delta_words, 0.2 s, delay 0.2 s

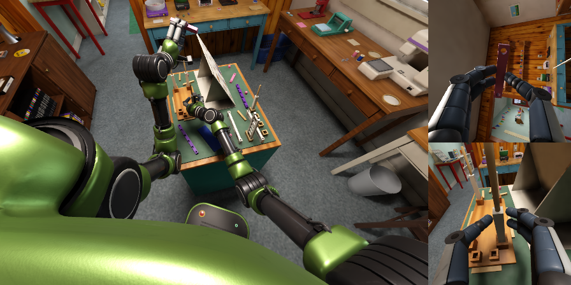R -118 607 622, -22 31 93, 97 0 23, 22, tips 0 -21 145, 12 19 146, -12 19 147. L -113 269 629, 35 -33 88, -7 92 38, 12, tips 0 16 145, 12 -13 146, -12 -13 146. Base. Camera 735, 0 87 49, 100 0 0

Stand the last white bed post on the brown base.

R right 5 up 9 near 21 open 8t500495500i500505500m500505500 L right 0 close 12t500492497i500507497m500506498 B500500500
